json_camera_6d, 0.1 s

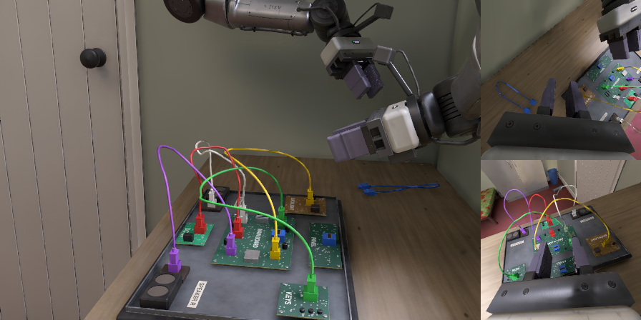R 149 -23 677, -86 29 43, 36 -25 90, 36. L 235 -133 856, 32 86 -40, -88 11 -46, 21. Base. Camera 344, 1 -96 -27
{"right": {"position": [0.149, -0.023, 0.677], "rotation": [-0.366, -0.924, -0.113, 0.360, -0.252, 0.898], "gripper": 0.036}, "left": {"position": [0.235, -0.133, 0.856], "rotation": [0.346, -0.500, -0.794, -0.882, 0.115, -0.457], "gripper": 0.021}, "base": [0.000, 0.000, 0.000]}

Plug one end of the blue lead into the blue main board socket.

{"right": {"position": [0.148, -0.023, 0.677], "rotation": [-0.367, -0.923, -0.113, 0.360, -0.253, 0.898], "gripper": 0.036}, "left": {"position": [0.277, -0.138, 0.881], "rotation": [0.429, -0.525, -0.735, -0.803, 0.152, -0.577], "gripper": 0.021}, "base": [0.000, 0.000, 0.000]}
